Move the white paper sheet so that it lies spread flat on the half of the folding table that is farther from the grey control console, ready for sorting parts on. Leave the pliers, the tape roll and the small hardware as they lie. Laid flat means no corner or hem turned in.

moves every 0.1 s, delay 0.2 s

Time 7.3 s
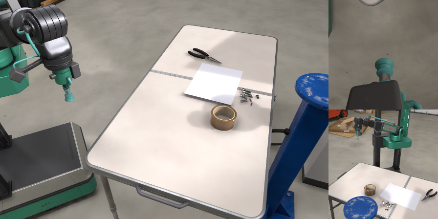C543 R437603371501600492580495440040e419562390

hold
R504501505500500499500
R509503512500500498500
R516506521500500497500
R522508528500499496500
R528510535500499495500
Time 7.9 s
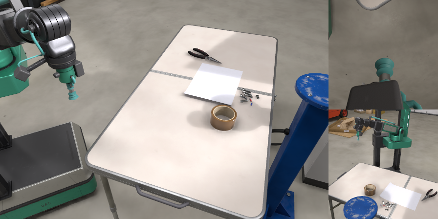C543 R439603374503600492580493440040e419563392

R531510540500500493500
R532511542500500493500
R533511542500499493500
R533512541500499493500
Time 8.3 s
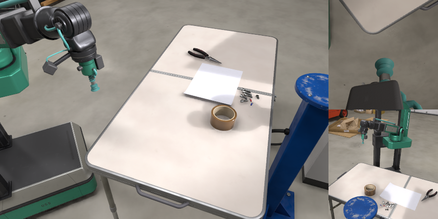C543 R451607389511599492579487440040e425566404

R534513542501499493500
R533512542501499493500
R534512542500499493500
R534513542500500493500
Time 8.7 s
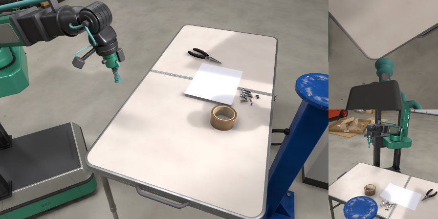C543 R465613406520598492578480441040e432571419

R534513541500500493500
R535513542501499493500
R534513540501499493500
R535514541500499493500
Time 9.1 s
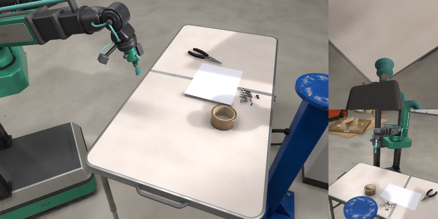C543 R479618424529595492576472442040e440576433

R534514540500499493500
R534515540500499493500
R534514540500500493500
R535516540500500493500
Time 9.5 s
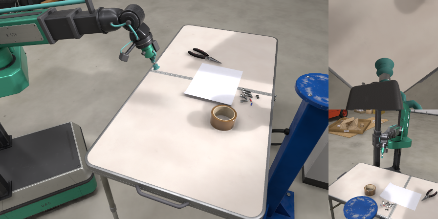C543 R493624441538592493574465443040e449582447

R535515538501499493500
R535516538501499493500
R536517538500499493500
R536519537500499494500
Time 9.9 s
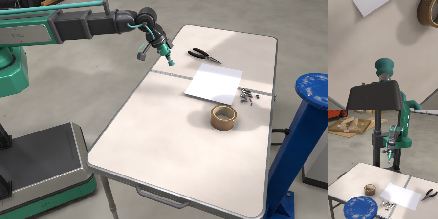C543 R507630457547588493571458443040e459589461

R537519536500499493500
R538521535500499493500
R537522532500499493500
R536524529500499494500
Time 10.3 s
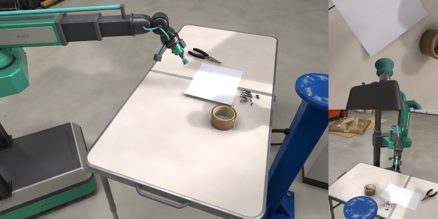C543 R522638472555583494567451444040e469598474

R534524523500500494500
R528522515500500495500
R521519508501500496500
R512512503
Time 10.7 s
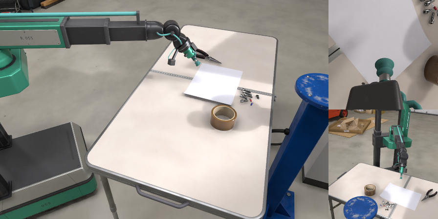C543 R537648483562578494563445444040e481608484

R505505501
hold
hold
R501501500
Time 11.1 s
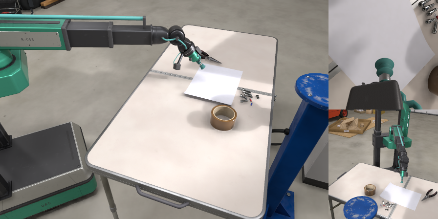C543 R541652485564576494561444444040e485614485

R505504500
R511507499
R517512498
R521516498
R523520498
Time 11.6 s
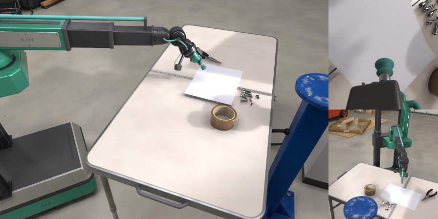C543 R543653484564576494561444444040e487615485

R524521498
R522523498
R519524498
R513521499
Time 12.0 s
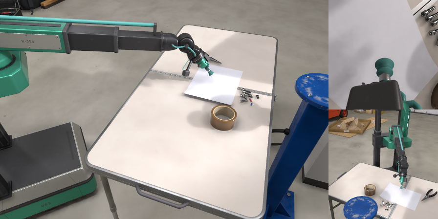C543 R552661484564576494561444444040e497621485

R508518499
R503514499
R501509499
R501504500
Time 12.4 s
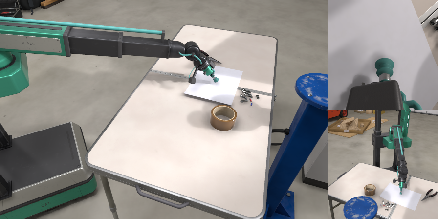C543 R558670483564576494561444444040e503629484

hold
hold
R500501500
R499501500
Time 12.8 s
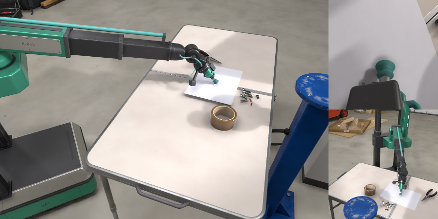C543 R559672483564576494561444444040e503631484

R494501502
R487501505
R478501507
R471501506500499501500
R461501503
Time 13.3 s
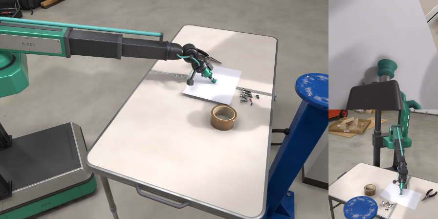C543 R555672484564576494561444444040e501631485

R454501498500500501500
R450501488500500502500
R450501478
R455501468
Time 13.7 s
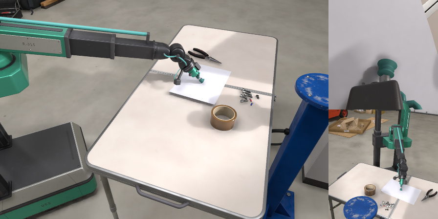C543 R539672484563577495562445444040e487631486

R460501462500500501500
R465501457
R469501454500500501500
R472501450500500501500
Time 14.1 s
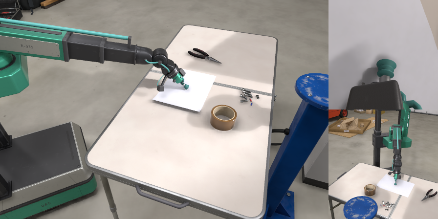C543 R522672471562578495563446444040e469630475

R475501451
R479501451500500501500
R483501455
R486501461
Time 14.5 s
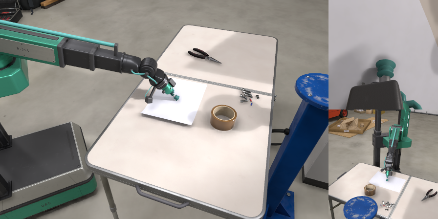C543 R511672451561579495564447444040e458630459

R489501468
R492501476
R496501484
R498501492
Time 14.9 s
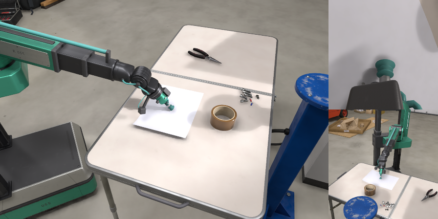C543 R505672436561579495564447444040e452629445

hold
hold
hold
R500494500
R499486500
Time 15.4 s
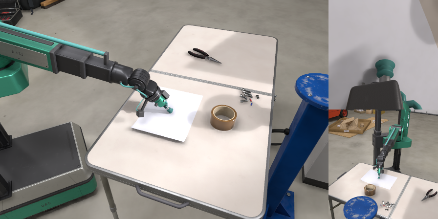C543 R504672433561579495564447444040e451629442

R495476501500500501500
R491469501
R484463502
R478459502
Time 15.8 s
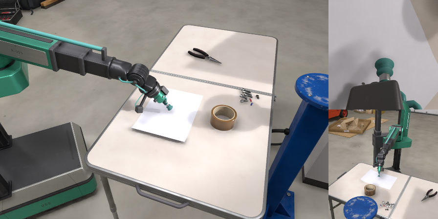C543 R503665434560580495565448444040e451625442

R473459503
R471462503500500501500
R472466502
R474471502
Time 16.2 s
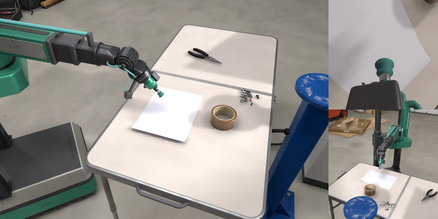C543 R494649434560580495565448444040e442611443

R478478502
R484485501
R492492500
hold
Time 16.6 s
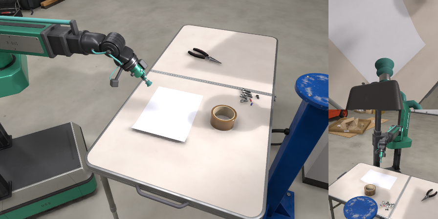C543 R483638435559580495565449444040e432600444

hold
hold
hold
hold
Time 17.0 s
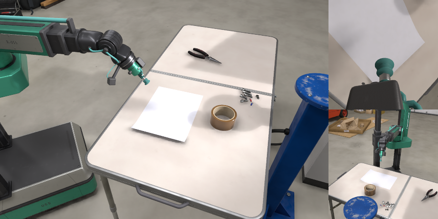C543 R482636435559580495565449444040e430599444

hold
hold
hold
hold
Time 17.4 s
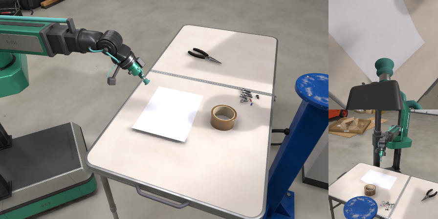C543 R482636435559580495565448444040e430599444

hold
hold
hold
hold
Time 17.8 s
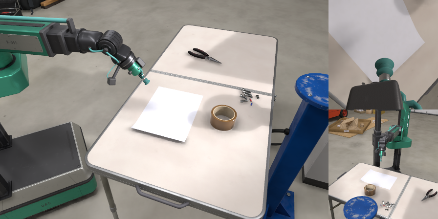C543 R482636435559580495565448444040e430599444

done
